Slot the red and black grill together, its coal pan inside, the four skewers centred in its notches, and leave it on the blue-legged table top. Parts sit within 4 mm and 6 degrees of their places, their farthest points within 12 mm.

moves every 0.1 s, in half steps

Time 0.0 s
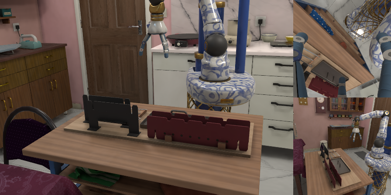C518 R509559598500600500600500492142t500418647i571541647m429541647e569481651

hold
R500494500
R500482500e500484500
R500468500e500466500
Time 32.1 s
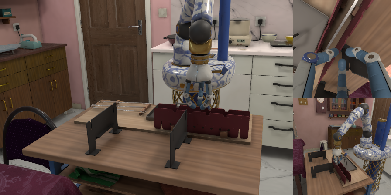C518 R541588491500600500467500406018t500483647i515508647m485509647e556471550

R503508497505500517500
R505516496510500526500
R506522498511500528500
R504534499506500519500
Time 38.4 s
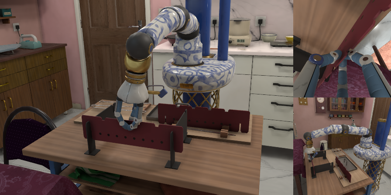C518 R482591457483598509465502406000t500492647i505504646m495504646e524516526

hold
hold
Rt500520488i478486483m521486483
R501500502t500507496i492495495m508495495
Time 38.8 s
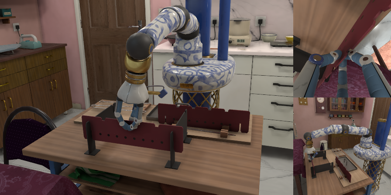C518 R482591457483598509465502406000t500491647i505505646m495505646e524517526

Rt500499500i501500500m499500500
R500496500t500499500i501501500m499500500
R501480502t500499500i501501500m499501500
R506456505t500499499i502501499m499501499
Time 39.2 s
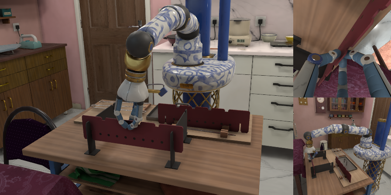C518 R482588458483598509465502406004t500489647i508506646m493506647e525516526

R519424515499500498500t500495499i504502499m495502499
R538408528t500492500i509503500m490504500e545406522
R563414547498500494500i509503501m491503501e568380537
R585432563498500492500i506502501m495502501
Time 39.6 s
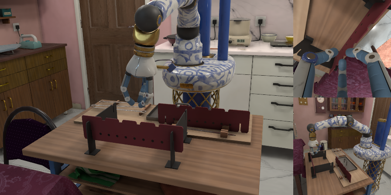C518 R492571464485599507465502406020t500481647i515509646m484510646e533497530

R599458574497500490500t500499500
R604478578497500490500
R609492579497498490500
R609498581497498490500
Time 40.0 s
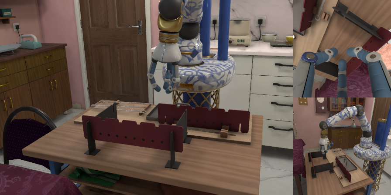C518 R513567480491600504466500406022t500481647i517510647m484510647e547475545

R609504581497500490500
R607512579497500490500
R601530575499500490500
R593548569499500490500
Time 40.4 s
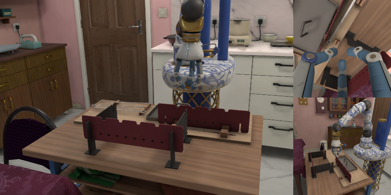C518 R533570495497600501467500406022t500481647i517510647m484510647e554463559

R574572554
R553588540499500496500
R529578520
R511556507e508522472
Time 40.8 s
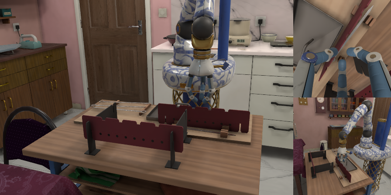C518 R545586503499600500467500406022t500481647i517510647m484510647e558464558

R501528502e505514484
R500508500499500498500e502506493
R500500500
hold
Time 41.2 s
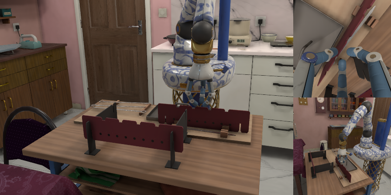C518 R545590503500600500467500406022t500481647i517510647m484510647e559466556

hold
hold
hold
R500512500
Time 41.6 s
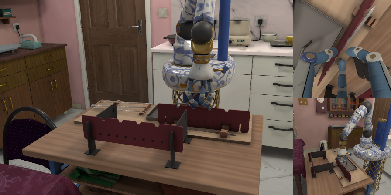C518 R545590503500600500467500406022t500481647i517510647m484510647e558466556

R499524498
R499532498
R500534500
R501528502
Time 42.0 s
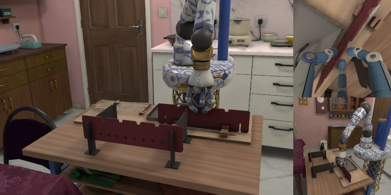C518 R545597503500600500467500406022t500481647i517510647m484510647e558469552

R500520500
R500510500
hold
hold
hold
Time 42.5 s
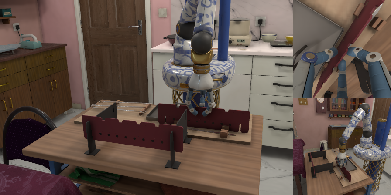C518 R545599503500600500467500406022t500481647i517510647m484510647e558471550

Rt500506500i496497500m504497500
hold
Rt500506500i496497500m504497500
Rt500506500i495498500m504497500
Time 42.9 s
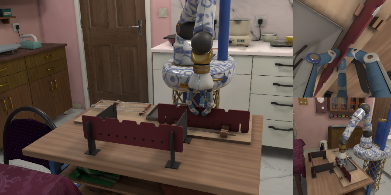C518 R545599503500600500467500406012t500487647i513507647m488507647e558471550

Rt500506500i495498500m504497500
Rt500506500i495498500m505497500
Rt500500499i495497499m505497499
Ri500499499m506496499
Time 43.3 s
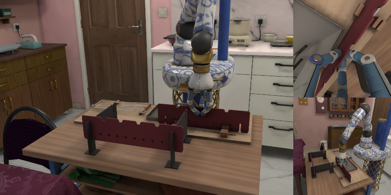C518 R545599503500600500467500406005t500490648i509506647m491506648e558471550

Rt500504498i499498499m503498499
Rt500515494i489492493m511493493
Rt500523488i477486483m522486482
Rt500528482i470482474m529482473
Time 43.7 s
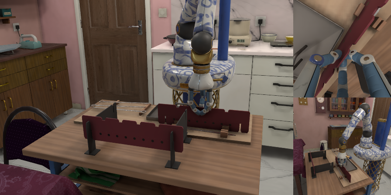C518 R545599503500600500467500406000t500492647i506505646m495505646e558471550

R499490498i472482475
R499474498i473483476
R496450499m527482475
R491424499
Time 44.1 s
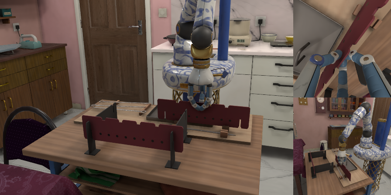C518 R544592503500600500467500406000t500492647i505505645m495505646e558468553

R480404496
R467400496
R447408492
R427422487
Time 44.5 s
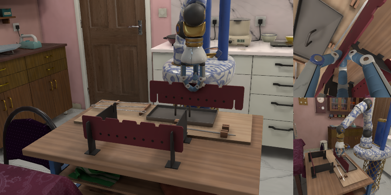C518 R536573502500600500467500406000t500492647i505505645m495505646e555461563

R412444486
R399466486501502502500
R396486483
R393496481
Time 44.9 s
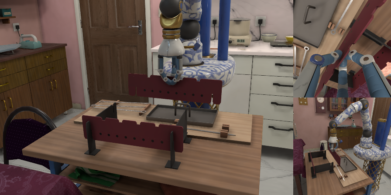C518 R515567498500600500466500406000t500492647i505505645m495505646e547461561

R397502484
R405504486e464528465
R425506488e471526469
R449510491
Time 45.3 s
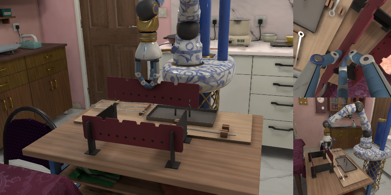C518 R497569495500600500466500406000t500492647i505505645m495505646e539467554

R472508496
R489504499
hold
hold
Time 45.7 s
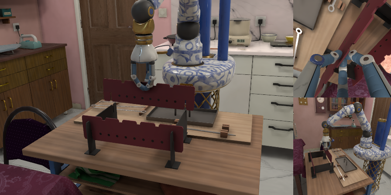C518 R495571495500600500466500406000t500492647i505505645m495505646e537469552

hold
R501510502501500497500
R499526504504500492500
R499538504
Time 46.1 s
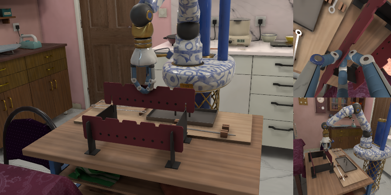C518 R495575495503600502466503406000t500492647i505505645m495505646e536470550

R501542502
R501544502
R500544500
R500542500
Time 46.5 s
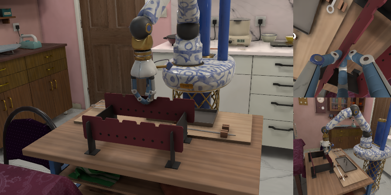C518 R495585495503600502466503406000t500492647i505505645m495505646e534474546

R500538500
R501530502
R500518500
R501508502
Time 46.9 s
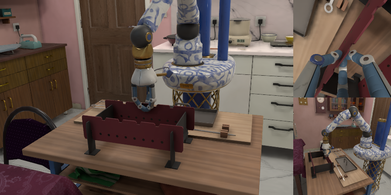C518 R495591495503600502466503406000t500492647i505505645m495505646e533477544

R500500500
hold
hold
R500500500t500514492i485490489m515490489
R500498500t500499500i499500500m501500500
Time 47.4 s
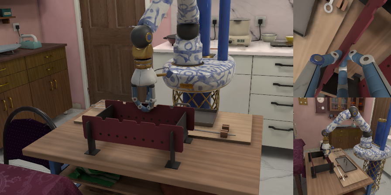C518 R495591495503600502466503406000t500492647i505505645m495505646e533477544

Ri501500500m499500500
R500496500t500499500i501501500m499501500
R501482502t500499499i501501499m499501499
R504464505t500498499i502501499m498501499
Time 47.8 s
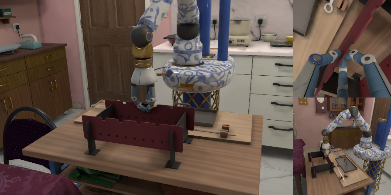C518 R495589495503600502466503406004t500489648i507507646m493507647e533476544

R519444519t500492499i507503500m493503500
R539436538t500488500i513506501m488505501
R562450562t500490500i514505501m487504500
R577472578501500502500i508502501m492502500
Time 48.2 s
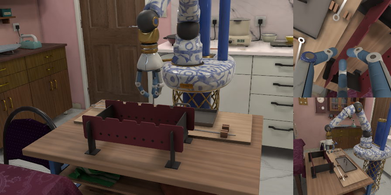C518 R502578502503600501466502406026t500479647i518512646m483511647e539466554

R586492586501500502500i502500500m497501500
R587502590501500502500
R584516587e534466563
R580534582500500500500
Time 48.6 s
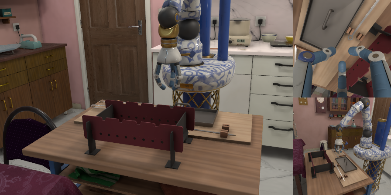C518 R518577518501600500466500406031t500477647i520512646m480512647e546457570

R565556566
R544570547501500502500
R525564526
R510546512
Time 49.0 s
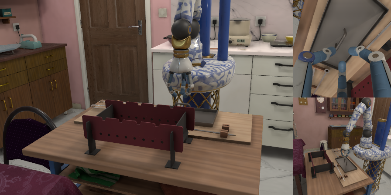C518 R530591531500600500466500406030t500477647i520512646m480512647e549458568

R501524504
hold
hold
hold
